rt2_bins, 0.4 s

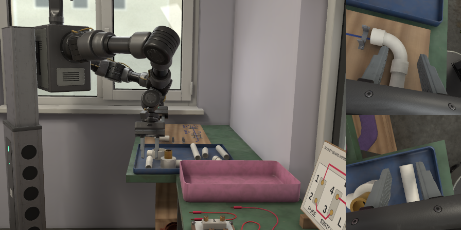R 205 -538 63, -22 -35 -91, -84 54 0, 39. L 470 -166 71, -39 -63 -67, -85 53 0, 46. Base. Camera -471 -1661 437, 56 81 -17, 82 -57 2

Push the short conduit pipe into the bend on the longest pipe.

0 128 127 127 128 128 128 166 128 128 128 128 128 128 148 128 128 128
